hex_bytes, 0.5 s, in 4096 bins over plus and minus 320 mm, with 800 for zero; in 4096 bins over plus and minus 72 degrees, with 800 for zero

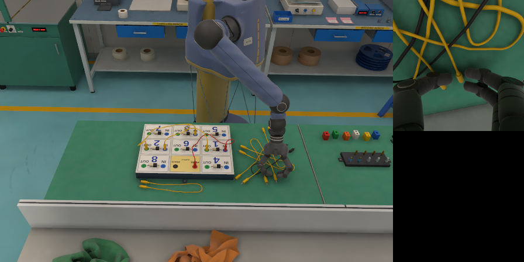R 391 1181 951, 4 90 -42, 97 -14 -21, 22, tips 0 -23 158, 15 21 160, -15 21 160. Base. Camera 1194, 1 68 73, 100 -2 0

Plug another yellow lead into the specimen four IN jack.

7E480E80A800800800DB4800807800800800800800800800800800800
